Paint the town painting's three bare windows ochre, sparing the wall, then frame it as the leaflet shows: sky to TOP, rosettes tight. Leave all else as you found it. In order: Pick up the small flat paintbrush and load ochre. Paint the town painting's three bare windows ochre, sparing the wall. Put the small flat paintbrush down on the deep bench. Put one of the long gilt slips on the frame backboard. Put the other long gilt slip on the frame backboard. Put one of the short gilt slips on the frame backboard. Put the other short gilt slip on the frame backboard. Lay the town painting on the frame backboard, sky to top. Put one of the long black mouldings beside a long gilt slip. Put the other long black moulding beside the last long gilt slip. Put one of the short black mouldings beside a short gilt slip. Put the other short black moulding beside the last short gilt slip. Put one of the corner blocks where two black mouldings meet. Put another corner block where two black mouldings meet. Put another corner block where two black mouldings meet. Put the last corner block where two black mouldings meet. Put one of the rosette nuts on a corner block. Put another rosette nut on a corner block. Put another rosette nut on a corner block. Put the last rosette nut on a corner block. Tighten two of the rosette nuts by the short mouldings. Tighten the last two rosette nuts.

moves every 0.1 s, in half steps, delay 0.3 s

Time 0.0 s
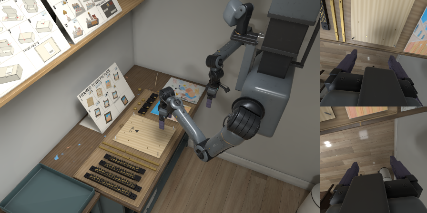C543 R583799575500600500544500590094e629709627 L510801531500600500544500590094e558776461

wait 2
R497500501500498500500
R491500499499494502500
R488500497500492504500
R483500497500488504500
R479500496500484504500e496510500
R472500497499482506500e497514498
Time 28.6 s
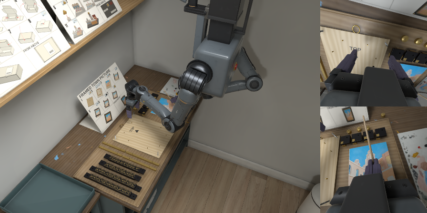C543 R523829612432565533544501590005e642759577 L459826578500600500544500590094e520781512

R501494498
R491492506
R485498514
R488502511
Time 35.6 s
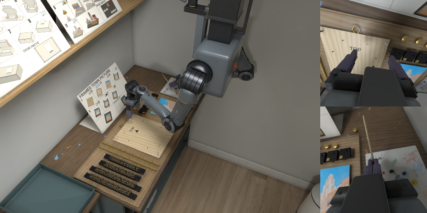C543 R523831660432566533544500590005e642767614 L459826578500600500544500590094e520781512

R521486406
R523500399
R523504399
R523504399
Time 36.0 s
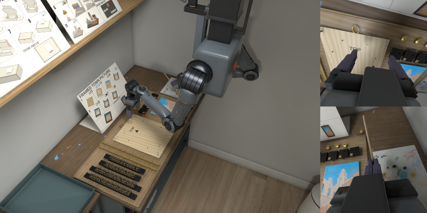C543 R527822646433566533544500590005e648762604 L459826578500600500544500590094e520781512

R523504399
R522506401
R518506417
R513502439
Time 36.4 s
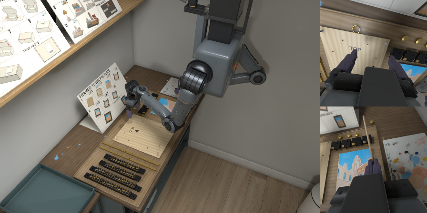C543 R532823623433566533544500590005e651755587 L459826578500600500544500590094e520781512

R508500467
R503502489
hold
hold
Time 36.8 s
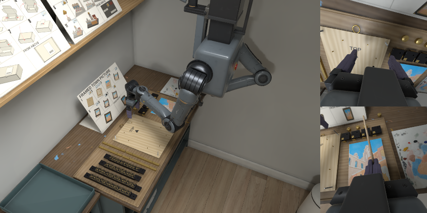C543 R535823610433566533544500590005e652750579 L459826578500600500544500590094e520781512

R476510512
R454520522
R445520527
R453520525
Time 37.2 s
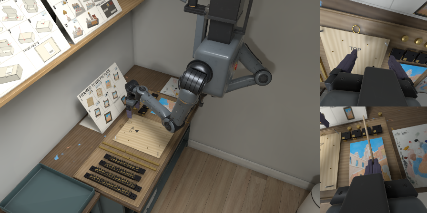C543 R534824610433566533544500590005e651751578 L459826578500600500544500590094e520781512

R473514515
R491508504
R500506500
R502506499
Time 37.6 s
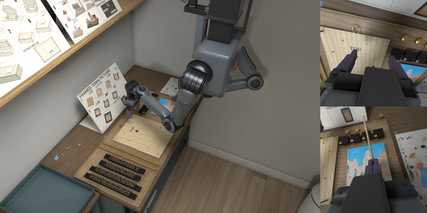C543 R524828615432566533544500590005e643760580 L459826578500600500544500590094e520781512

R504502499
R507502496
R511502495
R511502495
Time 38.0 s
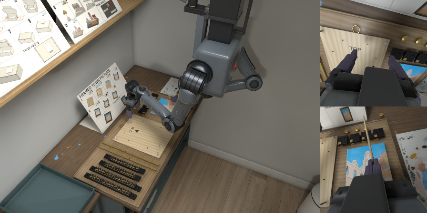C543 R524829615433566533544500590005e643760580 L459826578500600500544500590094e520781512

R511502495
R511502495
R511502495
R509502496
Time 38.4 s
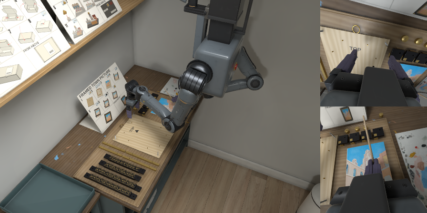C543 R526829614432566533544500590005e644759580 L459826578500600500544500590094e520781512

R508498498
R502494501
R496492516
R492496531
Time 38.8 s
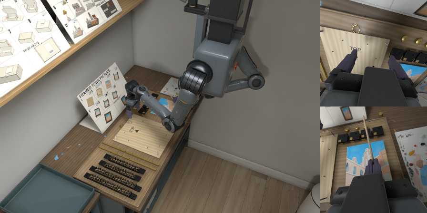C543 R527829613432566533544500590005e645758580 L459826578500600500544500590094e520781512

R489498538
R491500536
R495502520
R500504506
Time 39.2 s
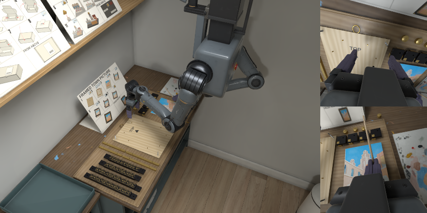C543 R526828618433566533544500590005e645759582 L459826578500600500544500590094e520781512

R500506500
R501506498
R503504497
R507502496
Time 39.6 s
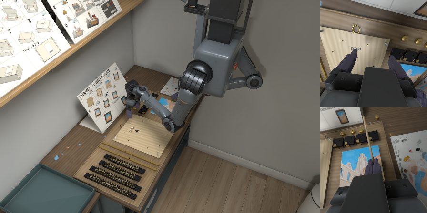C543 R525829622432566533544500590005e644761585 L459826578500600500544500590094e520781512

R511502495
R513502495
R511502495
R511502495
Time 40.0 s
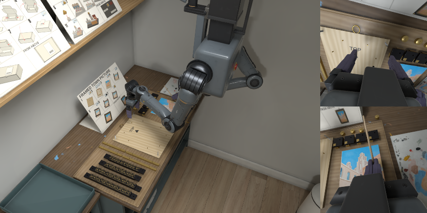C543 R526829621432566533544500590005e645760585 L459826578500600500544500590094e520781512

R511502495
R511502495
R511502495
R511502495
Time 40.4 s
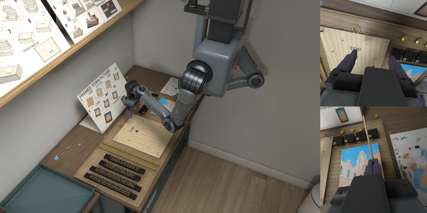C543 R529829620432566533544500590005e647758585 L459826578500600500544500590094e520781512

R508498498
R502494499
R489492507
R478496512
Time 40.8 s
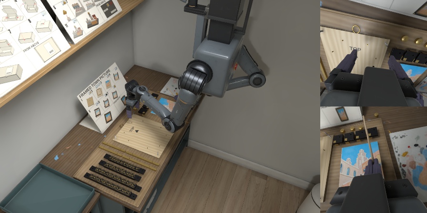C543 R530829620432566533544500590005e648757584 L459826578500600500544500590094e520781512

R473498515
R477500514
R488502509
R497504503
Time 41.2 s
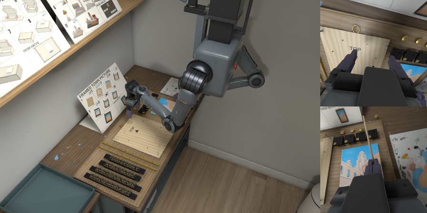C543 R527828622432566533544500590005e646760585 L459826578500600500544500590094e520781512

R500506500
R502506499
R504504499
R509502496
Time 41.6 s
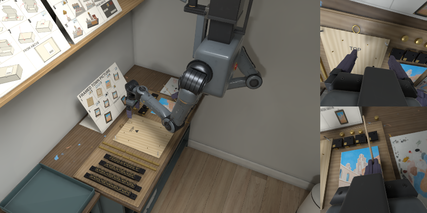C543 R525829623432566533544500590005e644761586 L459826578500600500544500590094e520781512

R513502495500500500500
R513502495
R513502495
R513502495
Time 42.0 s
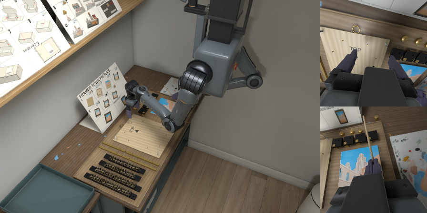C543 R526829622432565533544500590005e645760586 L459826578500600500544500590094e520781512

R513502495
R511502495
R511502495
R513502495
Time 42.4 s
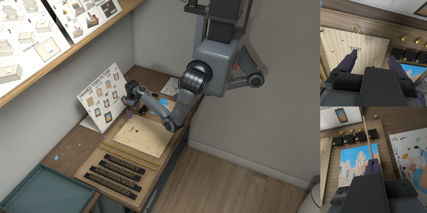C543 R529829621432566533544500590005e647759585 L459826578500600500544500590094e520781512

R513502495
R511504495
R507502496
hold
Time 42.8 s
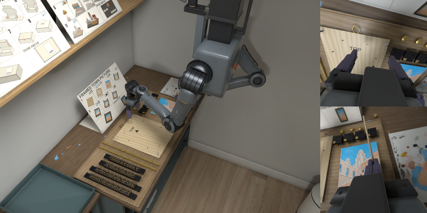C543 R531829620432566533544500590005e649757585 L459826578500600500544500590094e520781512

hold
hold
R500498500
R498492501
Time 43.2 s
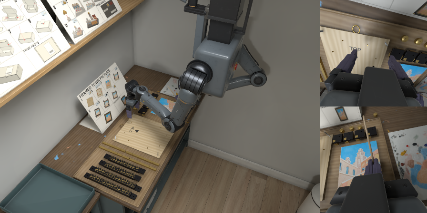C543 R532829620432566533544500590005e649756585 L459826578500600500544500590094e520781512

R486492508
R473498515
R468500519
R474500517
R486502510
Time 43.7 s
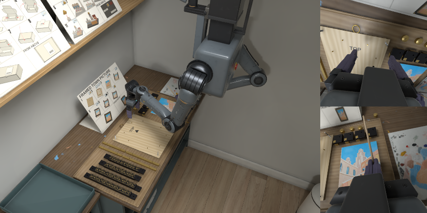C543 R531828621432566533544500590005e649757585 L459826578500600500544500590094e520781512

R495504503
R500506500
hold
R504502499
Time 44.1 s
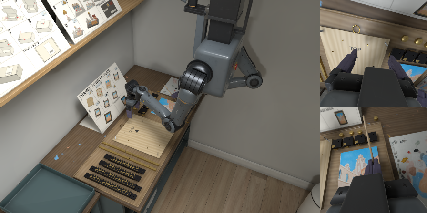C543 R525829624432566533544500590005e645761587 L459826578500600500544500590094e520781512

R507502496
R511502495
R513502495
R511502495
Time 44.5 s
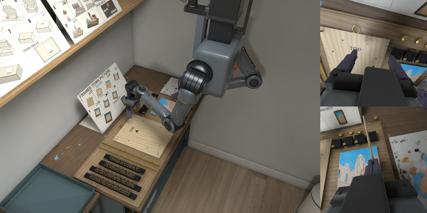C543 R525829624432566533544500590005e645761587 L459826578500600500544500590094e520781512

R511504495
R511502495
R513504493
R513504493
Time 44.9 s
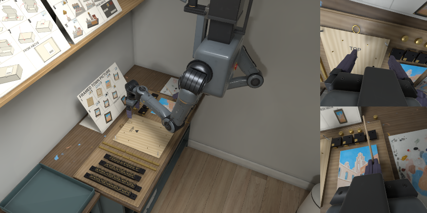C543 R528829623432566533544500590005e646760586 L459826578500600500544500590094e520781512

R513504495
R513504495
R513504495
R513504495
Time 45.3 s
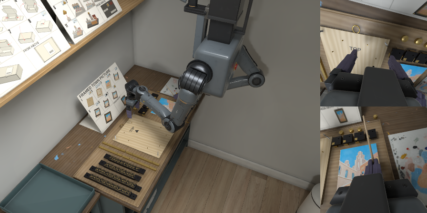C543 R530829622432565533544500590005e648758586 L459826578500600500544500590094e520781512

R511504495
R507504496
R505504497
hold
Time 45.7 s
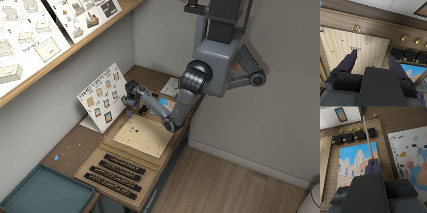C543 R532829621432565533544500590005e650756586 L459826578500600500544500590094e520781512

hold
R504480499e503492489
R503460505
R499462535
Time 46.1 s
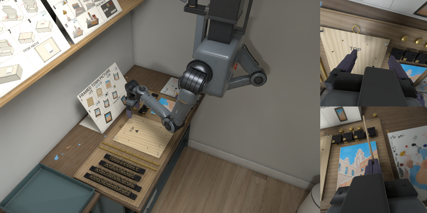C543 R532829621432565533544500590005e650756586 L459826578500600500544500590094e520781512

R497476567
R498490585
R501502589
R501506589
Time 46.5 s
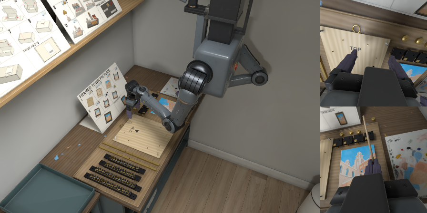C543 R532822628432566533544500590005e652755589 L459826578500600500544500590094e520781512

R499506585
R498506573
R499504552
R501502527
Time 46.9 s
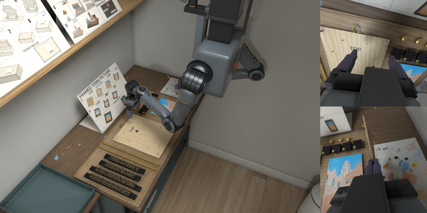C543 R532823648432566533544500590005e652758605 L459826578500600500544500590094e520781512

hold
R500500500
hold
R496502501
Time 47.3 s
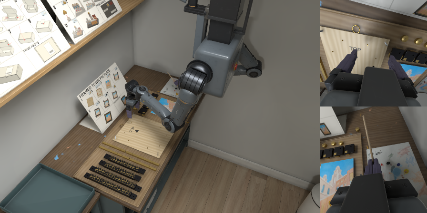C543 R532824655432566533544500590005e651759611 L459826578500600500544500590094e520781512

R484512508
R469522514
R459526519
R461526518
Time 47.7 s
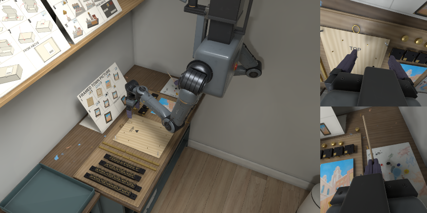C543 R531825656432566533544500590005e650760612 L459826578500600500544500590094e520781512

R476520512
R491516504
R498512501
R500508500
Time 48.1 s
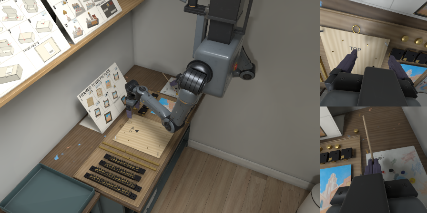C543 R523830660432566533544500590005e643766614 L459826578500600500544500590094e520781512

R502504499
R503502497
hold
R505504497
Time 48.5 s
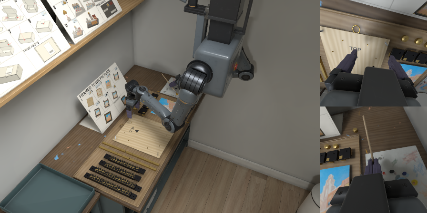C543 R523832660432566533544500590005e641767614 L459826578500600500544500590094e520781512

hold
hold
hold
R504478499
